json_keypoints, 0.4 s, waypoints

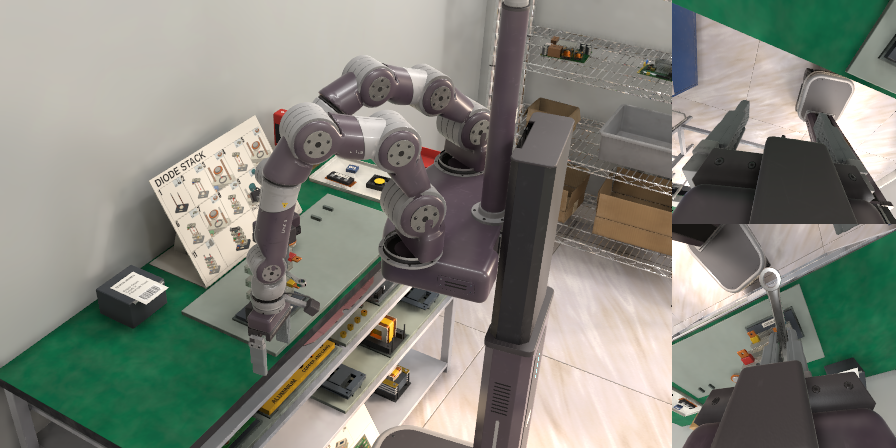R 353 210 210, 0 0 -100, 41 91 1, 13. L 279 398 139, 0 0 -100, 0 -100 0, 94. Base. Camera -354 1568 1324, 32 -77 -55, -92 -39 0
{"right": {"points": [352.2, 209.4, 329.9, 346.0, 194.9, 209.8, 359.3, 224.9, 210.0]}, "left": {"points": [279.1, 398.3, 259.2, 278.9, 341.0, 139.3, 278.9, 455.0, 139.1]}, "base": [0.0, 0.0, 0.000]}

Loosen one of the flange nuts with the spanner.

{"right": {"points": [348.0, 190.3, 329.9, 346.8, 181.1, 209.9, 350.1, 200.9, 210.0]}, "left": {"points": [279.4, 398.0, 259.3, 279.1, 340.7, 139.4, 279.1, 454.7, 139.2]}}
